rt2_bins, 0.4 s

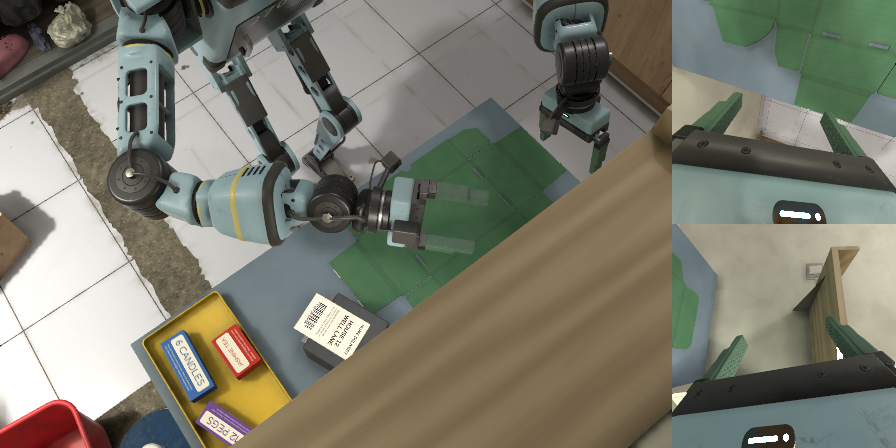R 730 -115 1096, 76 65 -1, -14 17 98, 110. L 696 208 909, 27 -2 -96, -96 6 -27, 110. Base. Camera 914 -464 1914, -35 22 -91, 63 77 -6

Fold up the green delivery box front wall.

0 140 98 62 114 222 81 0 128 128 128 128 128 128 0 128 128 128
